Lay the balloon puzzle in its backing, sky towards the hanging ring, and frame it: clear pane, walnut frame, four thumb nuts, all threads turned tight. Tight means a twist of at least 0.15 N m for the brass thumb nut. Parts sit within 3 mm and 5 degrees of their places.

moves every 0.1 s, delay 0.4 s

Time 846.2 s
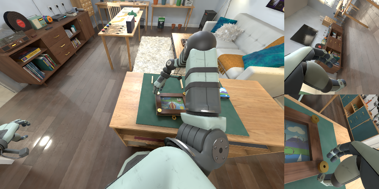C552 R530630360500600501431501428038t512514604i520565605m505565606r492534555e547537331 L367609284469591528527537411040t512487605i520435605m505435605r492466555e391539186 E466552

R501499499
R500501500
R500506500
R500509499t500504500i500497500m500496500
R500509499t500505500i500495500m500495500
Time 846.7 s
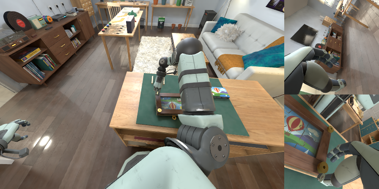C552 R530630360500600500462500407038t512514604i520565605m505565606r492534555e542542333 L367609284469591528527537411040t512487605i520435605m505435605r492466555e391539185 E466552

R500506499501500500500m500495500
R501503499t500504500i500495500m500494500
Rt500504500i500495500m500494500
Rt500504500i500495500m500494500
Rt500504500i500495500m500499499
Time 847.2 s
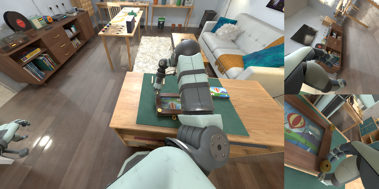C552 R529633360500600500462500408033t512516604i520562605m505562606r492534555e541544334 L367609284469591528527537411040t512487605i520435605m505435605r492466555e391539185 E466552

Rt500504500i500495500
Rt500501500i500499500m500498499
Rt500505499i499497499m500495499
Rt501508497i499495498m500493498r500500497
R501500499500512500500t501508498
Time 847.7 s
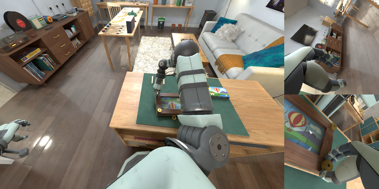C552 R529634360500600500462500408022t513522605i520556606m505557606r492534555e540544335 L367609284469591528527537411040t512487605i520435605m505435605r492466555e391539186 E466552

R501499499500533500500t501509498i499494499m500493498
R501499498500548500500i499495499r500500498
R501499498501553500500r500500498
R500499499501553500500t501510497r500500498
R500499499501553500500t502511497i499494498m500493498r500500498
R500499499501553501500t502512497r500500498
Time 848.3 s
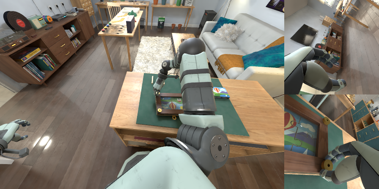C552 R529634360500600500435500424019t513523604i520555605m505555605r492534552e544542333 L367609284469591528527537411040t512487605i520435605m505435605r492466555e391539185 E466552

R500499499501553501500t502513497r500500498
R500499499500553500500r500501498
R500499500500552500500
R499499500501550500500
R499500500501548500500
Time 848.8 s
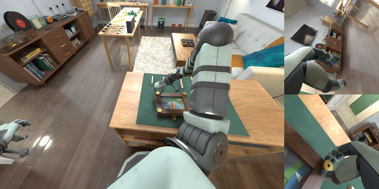C552 R529634359500600500401500515019t512523604i520554605m505555606r492534549e553529326 L367609284469591528527537411040t512487605i520435605m505435605r492466555e391539186 E466552

R499500500500546500500t503512497m500492497r500501499e459490492
R499500500500542500500
R499500500501539500500
R499500500500539500500
R499500500500540500500
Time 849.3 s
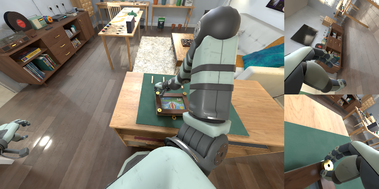C552 R529634359500600500454500589018t511523604i520554605m505555606r492535548e546520319 L367609284469591528527537411040t512487605i520435605m505435605r492466555e390539186 E466552

R499500500500541500500
R499500501500545500500
R499500501500550500500t504512496
R499500501501553500500
R500501501500554500500
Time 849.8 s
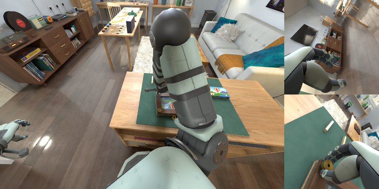C552 R529634360500600500528500596018t512523604i520554605m505555606r492536547e517520312 L367609284469591528528537411040t512487605i520435605m505435605r492466555e391539186 E466552

R500500501500554500500
R500500501500553501500
R500500501500554501500
R500500501500554501500
R500500501500553501500
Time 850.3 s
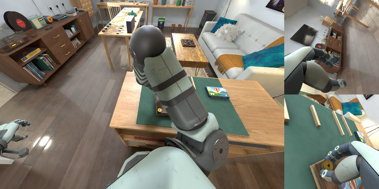C552 R529634360500600500594500534019t512523604i520554605m505555606r492536547e504527311 L367609284469591529528537411040t512487605i520435605m505435605r492466555e391539186 E466552

R500500501500552501500t503511498i499495499m500494498
R500500501499536501500t501504499i499498499m500497499
Rt500499500i500500499m499500500
R500500500500503501500i500501500m500501500
Rt501499500
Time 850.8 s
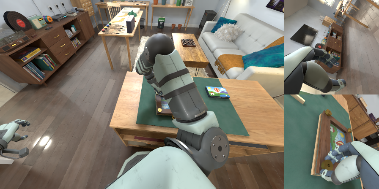C552 R530634360501600501579500439018t513523604i520554605m505555606r492536547e514535324 L367609284469591528527537411040t512487605i520435605m505435605r492466555e391539186 E466552

Ri500501500m501501500
R500500500t500498500i500502500m500502500
Rt500494500i500507500m500507499r500499502
Rt500492500i499510500m500510499r500499504
Ri499507500m500507499r500499505
Rm500503500r500499505
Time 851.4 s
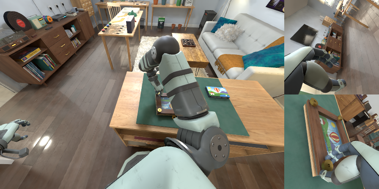C552 R529634360501600501563500423023t513522604i521556605m505558606r492536547e520538328 L367609284469591528527537411040t512487605i520435605m505435605r492466555e391539186 E466552

Rm500499500r500499505
hold
hold
R501495499500477500500
R501491499500454500500
